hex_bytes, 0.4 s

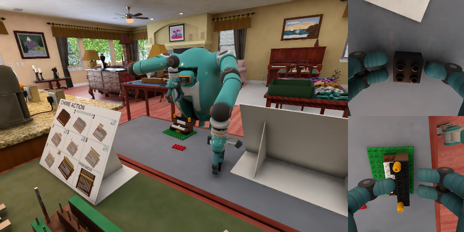R -4 273 1017, 0 100 0, 67 0 74, 25, tips 0 -22 129, 12 20 131, -12 20 131. L 157 433 591, -1 100 1, -37 1 -93, 42, tips 0 30 130, 12 -29 131, -12 -29 131. Base. Camera 436, -1 33 94, 100 4 0

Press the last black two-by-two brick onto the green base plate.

800800800800800800CD8800800800800800800800800800800800800800800800C5F8007A17FC80083E7FD8008447FF800800800
